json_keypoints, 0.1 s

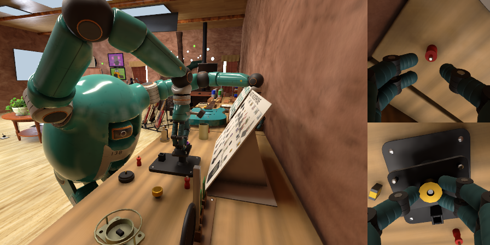R 414 21 89, 0 0 -100, 12 -99 0, 20, tips 0 -19 145, 12 19 147, -12 17 146. L 604 446 68, 5 6 -100, -63 -78 -7, 24, tips 0 21 146, 12 -20 147, -12 -21 146. Base. Camera 710 -503 328, -47 85 -26, 88 48 -1
{"right": {"points": [414.0, 21.6, 209.0, 412.0, 41.0, 89.0, 416.9, 1.4, 89.1], "thumb": [0.0, -18.8, 144.9], "index": [11.5, 18.9, 146.6], "middle": [-11.5, 17.5, 146.2]}, "left": {"points": [598.3, 439.5, 188.1, 590.0, 429.0, 66.8, 617.8, 463.6, 70.0], "thumb": [0.0, 21.2, 145.6], "index": [11.5, -20.2, 146.5], "middle": [-11.5, -20.5, 146.4]}, "base": [0.0, 0.0, 0.000]}

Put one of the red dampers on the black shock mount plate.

{"right": {"points": [415.1, 21.3, 209.5, 412.9, 43.0, 89.4, 418.6, -1.1, 89.6], "thumb": [0.0, -21.2, 144.8], "index": [11.5, 20.6, 146.5], "middle": [-11.5, 19.2, 146.1]}, "left": {"points": [598.4, 439.4, 187.8, 590.0, 428.8, 66.5, 618.0, 463.5, 69.8], "thumb": [0.0, 21.4, 146.1], "index": [11.5, -20.5, 146.6], "middle": [-11.5, -20.8, 146.4]}, "base": [0.0, -0.1, 0.000]}
